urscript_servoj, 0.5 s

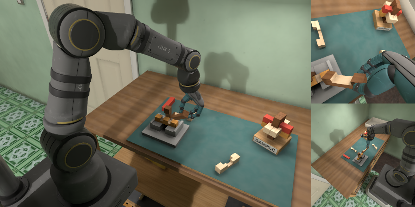R joints 16 12 -8 111 -2 49 46, 424 -140 992, -11 47 -88, 35 -81 -48, 18, tips 11 24 104, 17 54 106, 3 55 106. Torso joints 574. Base. Camera -135 -377 1462, 68 44 -58, 52 -85 -4
servoj([0.2879, 0.2079, -0.1374, 1.9317, -0.0304, 0.8475, 0.8081])
rq_move(199)
set_thumb([0.011, 0.024, 0.104])
set_index([0.017, 0.054, 0.106])
set_middle([0.003, 0.055, 0.106])
set_torso([0.574])
set_base([0.000, 0.000, 0.0000])

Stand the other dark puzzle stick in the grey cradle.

servoj([0.0286, 0.3707, -0.1029, 1.7330, -0.3426, 1.2628, 1.2097])
rq_move(246)
set_thumb([0.013, 0.048, 0.095])
set_index([0.017, 0.040, 0.101])
set_middle([0.004, 0.046, 0.102])
